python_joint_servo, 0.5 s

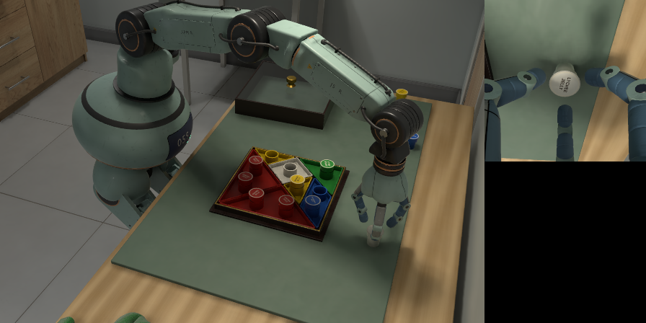R joints 21 62 38 3 71 3, 627 -243 66, 0 0 -100, 91 -41 0, 46, tips 0 -31 147, 27 16 146, -27 15 147. Torso joints 239. Base. Camera 675 -1141 857, -29 75 -59, 93 37 0
arm.servo_j([0.358, 1.073, 0.669, 0.061, 1.248, 0.052])
arm.gripper.move(0.046)
arm.move_thumb(0.000, -0.031, 0.147)
arm.move_index(0.027, 0.016, 0.146)
arm.move_middle(-0.027, 0.015, 0.147)
torso.move(0.239)
base.move(0.000, 0.000, 0.000)

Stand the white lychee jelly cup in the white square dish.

arm.servo_j([0.357, 1.098, 0.676, 0.062, 1.215, 0.051])
arm.gripper.move(0.029)
arm.move_thumb(0.000, -0.020, 0.147)
arm.move_index(0.020, 0.012, 0.147)
arm.move_middle(-0.018, 0.011, 0.147)
